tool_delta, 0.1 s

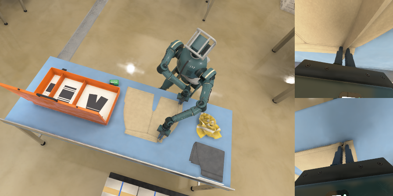R 555 1583 845, -3 98 -17, 97 -2 -26, 10. L 331 1580 477, -24 87 -44, 87 -1 -50, 9. Base. Camera 1599, 12 87 48, 99 -14 0

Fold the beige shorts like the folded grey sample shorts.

R501496503501500500496 L502498504500501500499 B500500500
